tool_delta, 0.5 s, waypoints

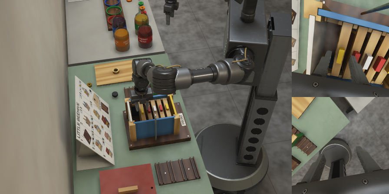R 103 1293 1824, 0 100 0, 34 0 94, 70. L -63 1448 1271, 0 100 -1, 99 0 17, 40. Base. Camera 2382, -2 73 68, 100 3 0

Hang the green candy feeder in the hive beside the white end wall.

R500501500 L586535409500500500501 B500500500
